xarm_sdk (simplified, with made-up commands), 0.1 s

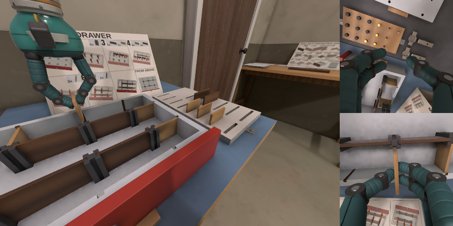R 501 21 89, 0 5 -100, -15 99 5, 0, tips 0 -9 145, 12 8 146, -12 8 146. L 393 366 234, 0 -1 -100, 91 41 0, 31, tips 0 25 145, 12 -23 147, -12 -23 147. Base. Head -30 30. Camera 186 -46 190, 75 -44 -50, -50 -86 0
right.set_servo_cartesian([501.0, 21.4, 88.9, 177.3, 0.5, -171.4])
right.set_gripper_position(0)
right.move_thumb(0.0, -8.8, 144.6)
right.move_index(11.5, 8.2, 146.3)
right.move_middle(-11.5, 8.1, 146.2)
left.set_servo_cartesian([392.6, 366.3, 234.3, -179.9, 0.3, 114.0])
left.set_gripper_position(207)
left.move_thumb(0.0, 24.6, 145.4)
left.move_index(11.5, -23.3, 146.8)
left.move_middle(-11.5, -23.0, 146.7)
base.move(0.0, 0.0, 0.0)
head.move(-30.3, 30.0)

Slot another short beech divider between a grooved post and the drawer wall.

right.set_servo_cartesian([500.8, 21.5, 86.3, 177.3, 0.5, -171.4])
right.move_thumb(0.0, 11.8, 132.6)
right.move_index(11.5, -9.6, 137.5)
right.move_middle(-11.5, -8.5, 137.7)
left.set_gripper_position(210)
left.move_thumb(0.0, 25.1, 145.4)
left.move_index(11.5, -24.3, 146.8)
left.move_middle(-11.5, -24.0, 146.6)
base.move(0.1, -0.1, 0.0)
head.move(-30.2, 30.0)
